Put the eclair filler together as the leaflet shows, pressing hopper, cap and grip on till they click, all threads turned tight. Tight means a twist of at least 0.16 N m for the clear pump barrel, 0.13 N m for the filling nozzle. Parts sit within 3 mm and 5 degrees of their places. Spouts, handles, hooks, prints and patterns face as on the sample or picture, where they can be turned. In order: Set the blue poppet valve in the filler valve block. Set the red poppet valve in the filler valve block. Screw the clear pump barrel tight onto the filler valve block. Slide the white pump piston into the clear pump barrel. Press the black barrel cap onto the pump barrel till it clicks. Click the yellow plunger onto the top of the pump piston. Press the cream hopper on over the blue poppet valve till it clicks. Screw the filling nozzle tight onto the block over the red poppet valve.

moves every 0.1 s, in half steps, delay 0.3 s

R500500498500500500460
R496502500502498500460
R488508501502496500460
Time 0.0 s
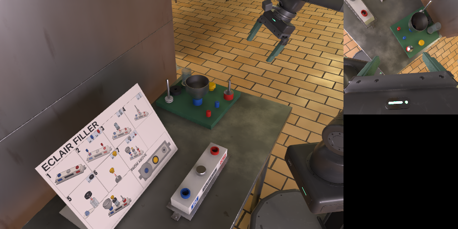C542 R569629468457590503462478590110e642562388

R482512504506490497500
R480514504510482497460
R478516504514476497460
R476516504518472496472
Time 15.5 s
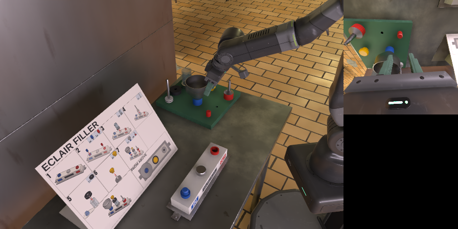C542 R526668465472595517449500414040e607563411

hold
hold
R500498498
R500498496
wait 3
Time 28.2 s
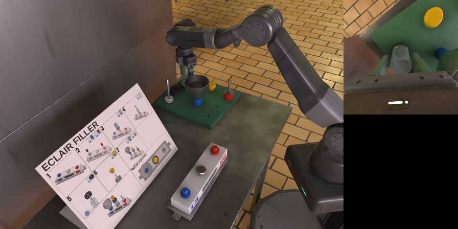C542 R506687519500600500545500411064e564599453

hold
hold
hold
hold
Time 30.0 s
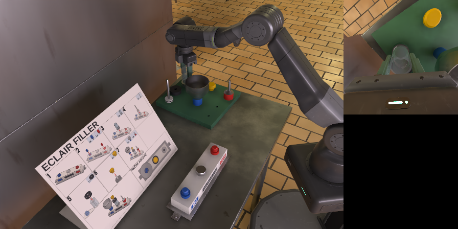C542 R506683519500600500547500412046e566597452

R501392492500464500500
R503392484500462500500
R502406458500462500500
R506428427500462500500
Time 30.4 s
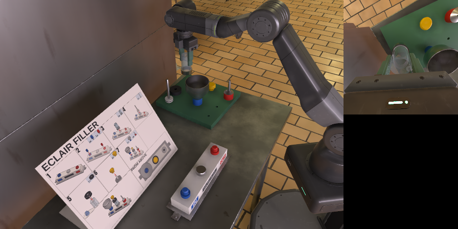C542 R507662518500600500563500423046e568593449

R506460405500462500500
R507486395500464500500
R507506393500464500500
R506516391500462500500
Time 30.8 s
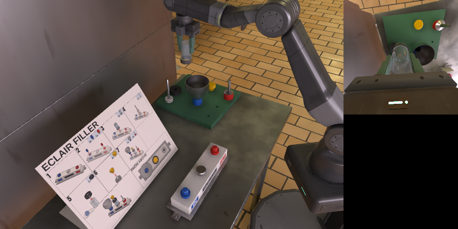C542 R507647505500600500583500444046e574584440

R506520391500462500500
R507520393498462500500
R507518393498462500500
R507518393500462500500
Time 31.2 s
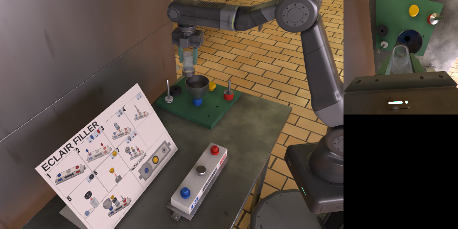C542 R508650482500600501595500469046e581575426

R506518391500464500500
R506520391500464500500
R505520393500462500500
R507520393498462500500
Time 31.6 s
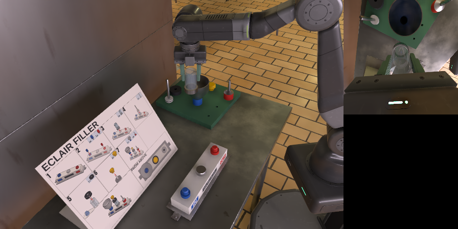C542 R509655459500600500600500496046e587570416

R507520393498462500500
R507520393500462500500
R507520393500462500500
R507518393498464500500
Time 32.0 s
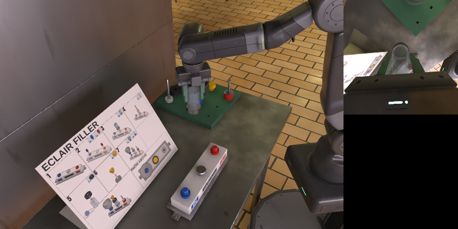C542 R510660436500600500597500525046e592568408

R505520395498464500500
R505522395500462500500
R505524399500464500500
R506526409498470500500
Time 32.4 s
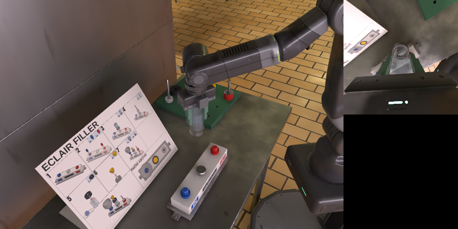C542 R511664413500600500586500550046e594567400

R506528427498480500500
R503526446498490500500
R503522468498496502500
R503516486
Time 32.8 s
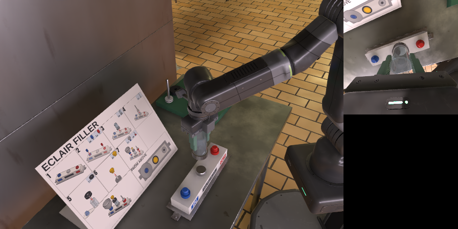C542 R512670394500600500573500568046e593567394

R502508496500500500500
hold
hold
hold
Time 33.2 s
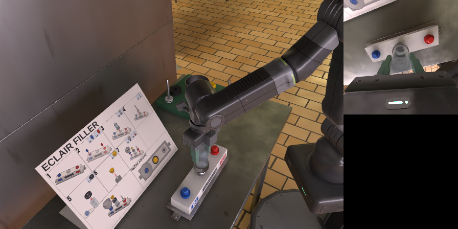C542 R512674389500600500572500570046e591568392

hold
R502498502
R502498504
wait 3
R502506500
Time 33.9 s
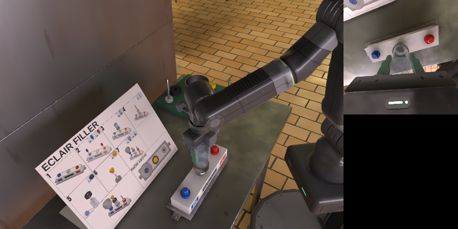C542 R512674390500600500572500570046e591568393

R502514500
R502520502
R502520502
R502518500
R502514500
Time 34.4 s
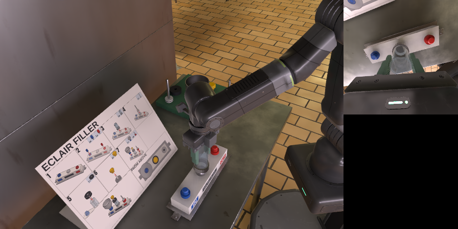C542 R512677390500600500572500570046e590569392

hold
hold
R502504502500530500500
R502504502500564500500
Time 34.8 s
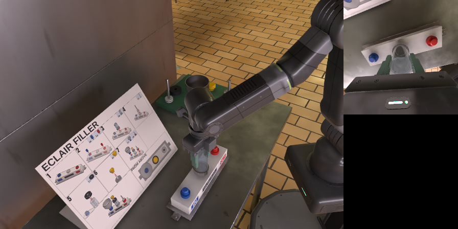C542 R512680390500600500572500570046e588569392

R502504500500590500500
R502504500500604500500
R502504500500612500500
R502504502500614500500
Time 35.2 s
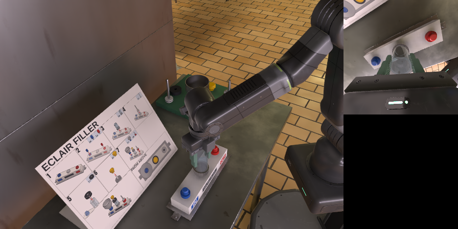C542 R512680390500600500589500545046e588569392

R502504502500614500500
R502504502500614500500
R502504502500614500500
R502504502500614500500
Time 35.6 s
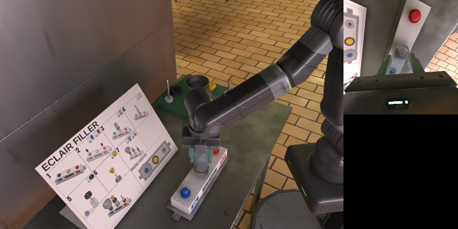C542 R512680390500600500594500466046e588569392

R502504502500614500500
R502502502500614500500
R502502502500614500500
R502502502500612500500
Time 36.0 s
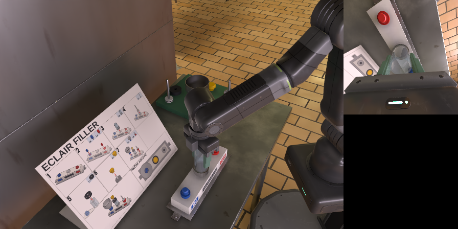C542 R512680390500600500538500408046e588569392

R502502502500612500500
R502502502500614500500
R502502502500614500500
R502502502500614500500
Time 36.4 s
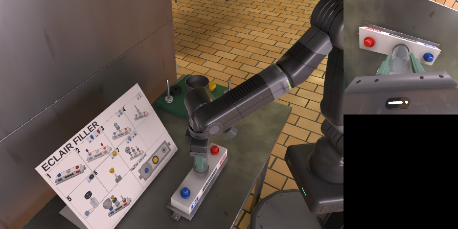C542 R512680390500600500449500414046e588569392

R502502502500614500500
R502502502500614500500
R502502502500614500500
R502500502500612500500
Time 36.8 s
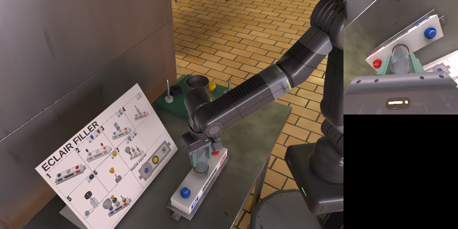C542 R512680390500600500405500470046e588569392

R502500502500598500500
R502500502500578500500
R502500502500546500500
hold
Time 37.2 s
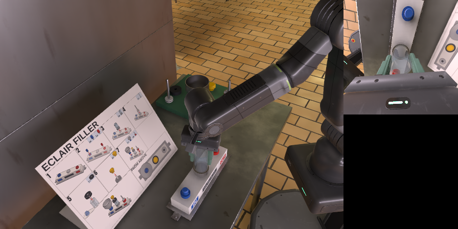C542 R512680390500600500413500549046e588569392

hold
hold
R502500502500500500512
hold
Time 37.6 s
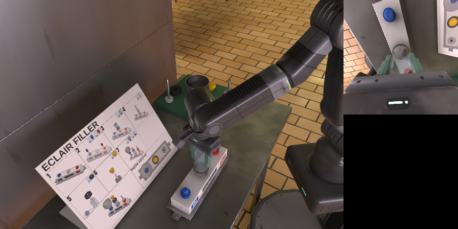C542 R512680390500600500430500571046e588569392

hold
hold
hold
hold
R502500500500464500500
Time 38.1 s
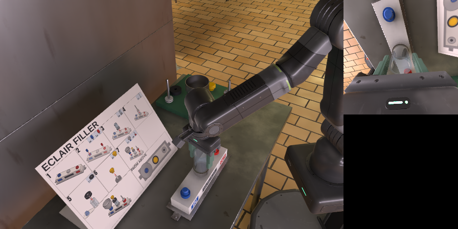C542 R512680390500600500430500572058e588569392

R502500500500426500500
R502498500500402500500
R502498502500392500500
R502498502500388500500
R502500500498388500500
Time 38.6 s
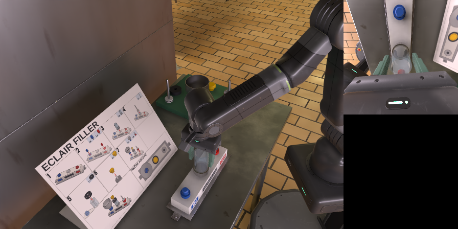C542 R512681390500600500406500534058e588569392

R500498500498388500500
R500498500500388500500
R502498500500388500500
R502500500500388500500
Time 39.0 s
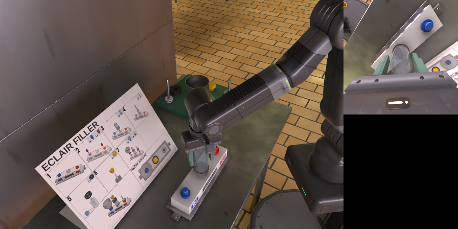C542 R512681390500600500412500453058e588569392

R502500500500388500500
R502498500500388500500
R502498500500388500500
R502498500500388502500
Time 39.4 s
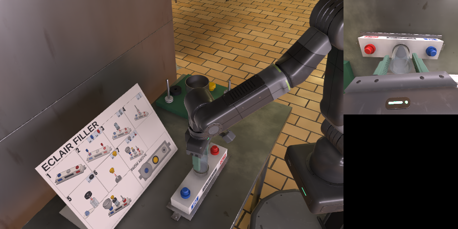C542 R512681390500600500475500403058e588569392

R502500500500388502500
R502498502500388500500
R502498502500388500500
R502500500500388500500
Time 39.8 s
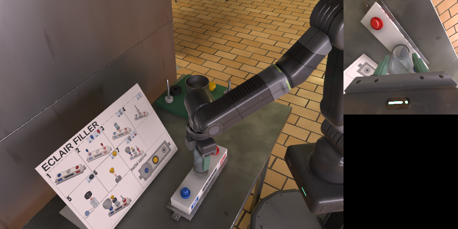C542 R512681390500600500554500416058e588569392

R504500500500388500500
R502498500500388500500
R502498500500388500500
R502498502500388502500
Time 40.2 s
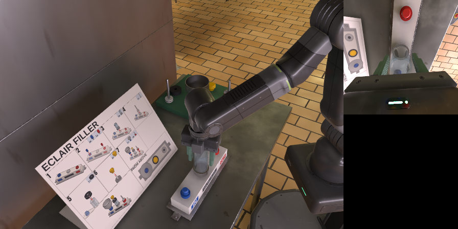C542 R512681390500600500599500483058e588569392

R502500502500388502500
R502498502500390500500
R502498500500396500500
R502498500500412500500
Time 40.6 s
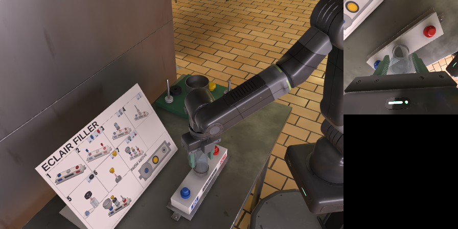C542 R512681390500600500579500562058e588569392

R502500500500446500500
hold
hold
R502498502
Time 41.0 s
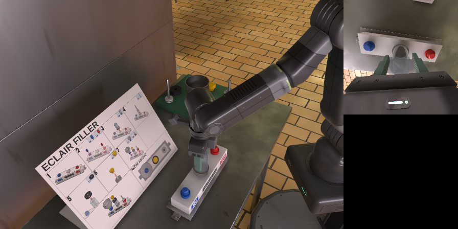C542 R512681390500600500529500596058e588569392

R502498502500500500483
hold
R502498500
hold
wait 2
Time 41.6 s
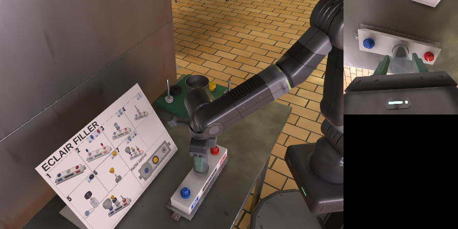C542 R512681390500600500527500596058e588569392

hold
R502498502500500500493
R502498502500500500504
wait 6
R502498502500538500500
R502498502500576500500
R502498502500598500500
R502500502500606500500
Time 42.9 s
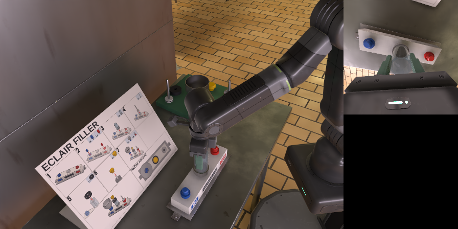C542 R512681390500600500530500595045e588569392

R502500502500612500500
R502500502500614500500
R502500502500612500500
R502500502500612500500
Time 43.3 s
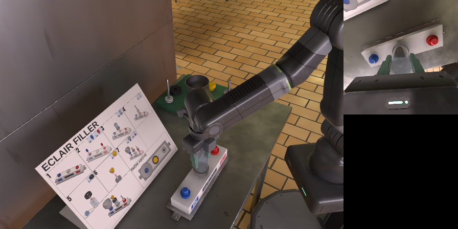C542 R512681389500600500586500551045e588569392

R502500502500614500500
R502500502500614500500
R502500502500612500500
R502500502500612500500
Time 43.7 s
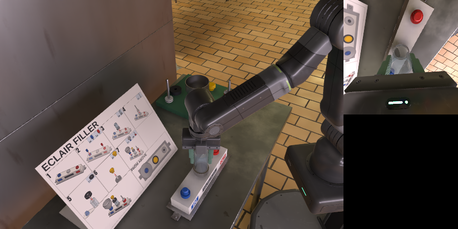C542 R512681389500600500596500471045e588569392

R502500502500612500500
R502500502500612500500
R502500502500612500500
R502500502500612500500
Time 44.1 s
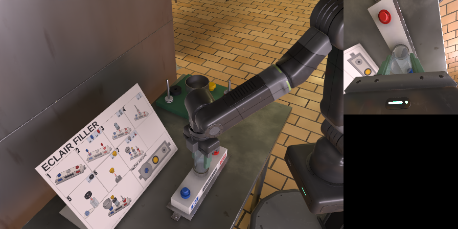C542 R512681390500600500542500409045e588569392

R502500502500612500500
R502500502500612500500
R502500502500612500500
R502500502500612500500
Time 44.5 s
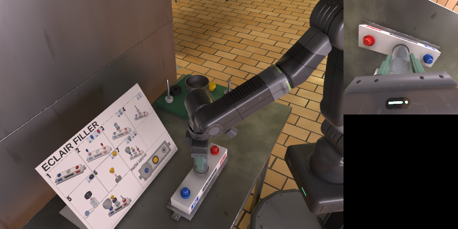C542 R512681390500600500462500408045e588569392

R502500502500612500500
R502500502500612500500
R502500502500612500500
R502500502500612500500
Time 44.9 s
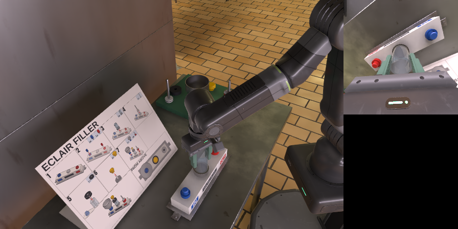C542 R512681390500600500406500466045e588570392

R502500502500604500500
R502500502500588500500
R502498502500554500500
hold
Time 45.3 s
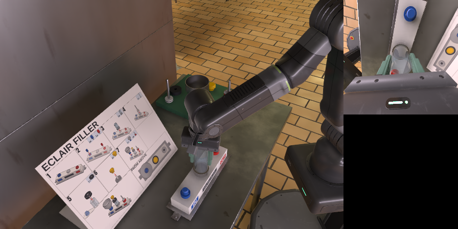C542 R512681390500600500411500545045e588570392

hold
hold
R502498502500498500512
hold
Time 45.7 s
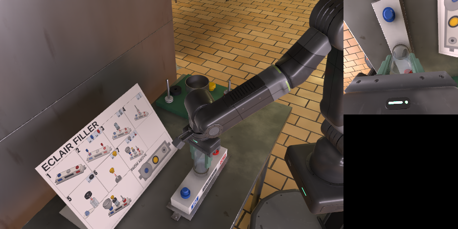C542 R512681390500600500430500572045e588570392

hold
hold
hold
hold
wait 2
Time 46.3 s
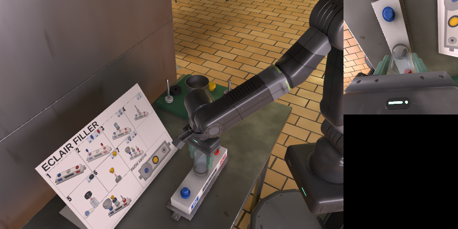C542 R512681390500600500430500571057e588570392

R502500500500464500500
R502500500500426500500
R502498500498402500500
R502498502498394500500
R502498502500390502500
R502500500500388502500
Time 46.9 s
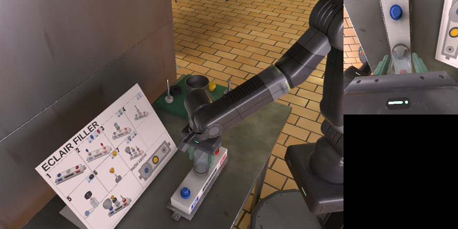C542 R512681390501600500410500543057e588570392

R502498500500386500500
R500498500500388500500
R500498500500388500500
R502500500500388500500
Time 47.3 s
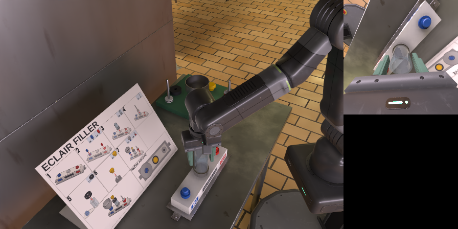C542 R512681390500600500407500463057e588569392

R502500500500388500500
R502498500500388500500
R502498500500388500500
R502498500500388500500
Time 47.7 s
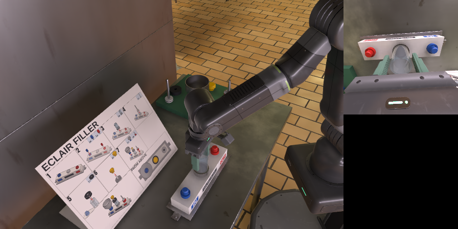C542 R512681390500600500465500406057e588570392

R502500500500388500500
R502498500500388502500
R502498502500388502500
R502498502500388500500
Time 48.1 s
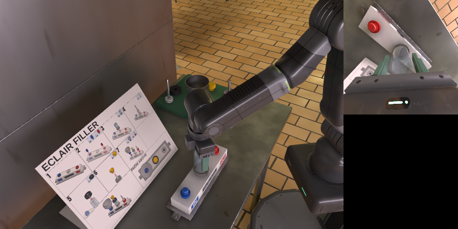C542 R512681390500600500545500411057e587570392

R502500500500388500500
R502500500500388500500
R504498500500388500500
R502498502500388502500
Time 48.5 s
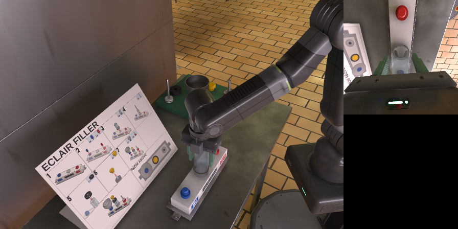C542 R512681390500600500596500473057e588570392

R502498502500388502500
R502498502500388500500
R502498500500396500500
R502500500500412500500
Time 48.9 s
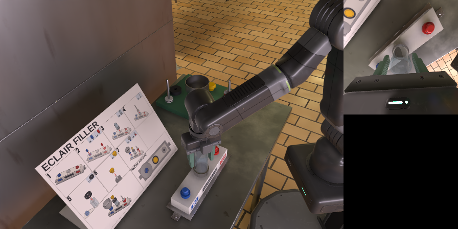C542 R512681390500600500585500553057e588569392

R502500500500448500500
R502500500500480500500
hold
R502498502
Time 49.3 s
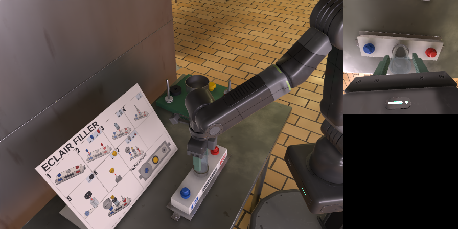C542 R512681390500600500531500595057e588569392

R502498502500502500483
hold
R502498500
hold
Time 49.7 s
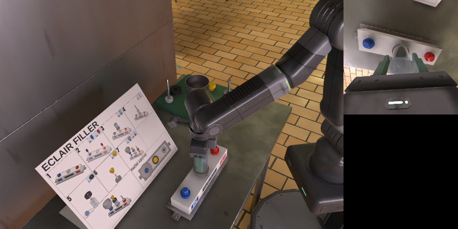C542 R512681390500600500527500596057e588569392

hold
hold
R502498502500500500493
R502498502500500500504
